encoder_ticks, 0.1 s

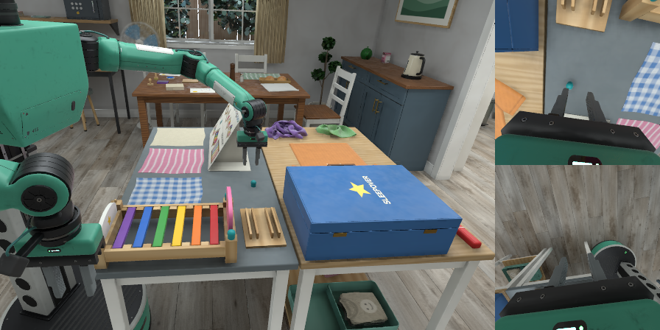R joints 92 74 -100 108 -93 82 -74, 520 -441 239, 0 -1 -100, -95 -32 1, 40. L joints 79 43 -97 78 -95 75 -36, 675 312 132, -1 1 -100, -95 -31 0, 36. Torso joints 722. Base. Camera 872 -750 688, -17 87 -47, 98 21 4
3091,2885,911,3273,996,2982,1203,40,2951,2532,946,2932,965,2900,1640,36,722,0,0,2048

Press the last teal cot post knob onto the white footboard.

3091,2886,911,3273,996,2982,1202,40,2922,2530,945,2875,962,2869,1588,36,722,0,0,2048
